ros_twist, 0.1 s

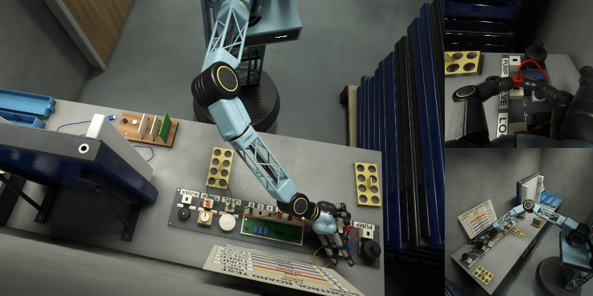R 976 240 83, 38 77 -50, 91 -42 4, 13, tips 0 -21 157, 30 119 161, 0 15 159, -30 126 156. Base. Camera 993 -209 1140, -36 3 -93, 15 99 -3

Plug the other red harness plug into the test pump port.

twist: {linear: {x: -0.003, y: -0.005, z: -0.022}, angular: {x: -0.02, y: -0.01, z: -0.02}}
gripper: {position: 0.000}
thumb: {thumb_x: 0.000, thumb_y: 0.000, thumb_z: 0.000}
index: {index_x: 0.000, index_y: 0.000, index_z: 0.000}
middle: {middle_x: 0.000, middle_y: 0.000, middle_z: 0.000}
ring: {ring_x: 0.000, ring_y: 0.000, ring_z: 0.000}
cmd_vel: {linear: {x: 0.000, y: 0.000}, angular: {z: 0.00}}
